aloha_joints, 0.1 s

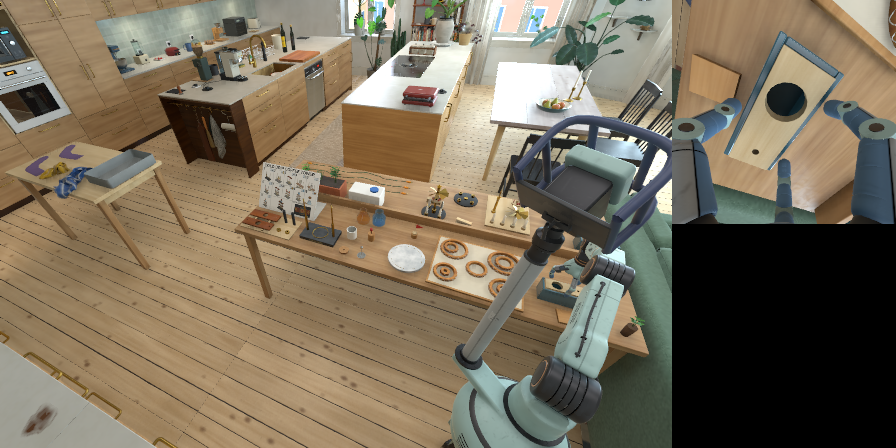R joints -26 61 52 -4 61 -13, 589 300 91, 0 0 -100, 76 65 0, 101, tips 0 -61 147, 50 29 147, -50 29 147. Torso joints 284. Base. Camera -653 -39 1236, 29 69 -66, 91 -42 -5
[-0.456, 1.066, 0.900, -0.061, 1.057, -0.221, 0.71, 0.000, -0.061, 0.147, 0.050, 0.029, 0.147, -0.050, 0.029, 0.147, 0.284, 0.000, 0.000, 0.000]

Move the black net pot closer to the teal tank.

[-0.456, 1.066, 0.900, -0.061, 1.057, -0.221, 0.71, 0.000, -0.058, 0.147, 0.050, 0.029, 0.147, -0.051, 0.030, 0.146, 0.284, 0.000, 0.000, 0.000]
